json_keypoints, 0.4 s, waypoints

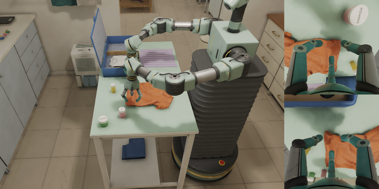R 607 -106 920, 4 0 -100, -86 50 -4, 55, tips 0 -35 147, 31 18 146, -31 18 147. L 608 129 920, 4 0 -100, 87 50 3, 55, tips 0 36 146, 31 -18 146, -31 -18 147. Base. Camera 589 1163 1855, -3 -75 -66, -100 5 -1
{"right": {"points": [602.1, -106.2, 1040.3, 639.6, -125.0, 921.7, 574.5, -87.3, 919.1], "thumb": [0.0, -35.3, 146.8], "index": [31.0, 18.0, 146.4], "middle": [-30.9, 17.8, 146.5]}, "left": {"points": [602.9, 129.3, 1039.9, 640.1, 148.0, 921.3, 574.9, 110.8, 918.7], "thumb": [0.0, 35.7, 146.3], "index": [30.8, -17.7, 146.3], "middle": [-30.6, -17.9, 146.5]}, "base": [0.0, 0.0, 0.000]}

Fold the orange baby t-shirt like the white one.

{"right": {"points": [458.7, -141.5, 1110.3, 496.2, -160.6, 991.6, 430.5, -122.5, 989.1], "thumb": [0.0, -35.6, 146.4], "index": [31.4, 18.0, 146.5], "middle": [-31.3, 18.2, 146.3]}, "left": {"points": [459.6, 177.0, 1109.4, 496.7, 195.8, 990.6, 430.9, 158.3, 988.3], "thumb": [0.0, 36.4, 146.6], "index": [31.0, -18.1, 146.6], "middle": [-31.6, -18.0, 146.6]}}
